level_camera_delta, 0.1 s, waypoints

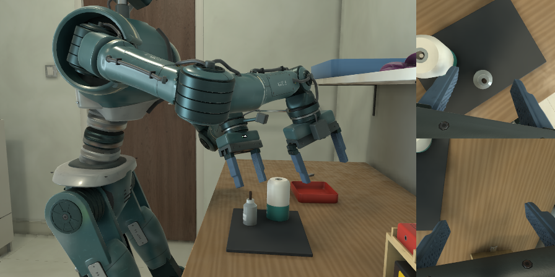R 267 183 796, 37 93 3, 87 -36 33, 100. L 105 228 854, 27 90 -33, -78 0 -63, 70. Base. Camera 1129, 0 14 99, 100 0 0

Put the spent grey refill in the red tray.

R500500501500500501500 L500502500499501500478 B500500500
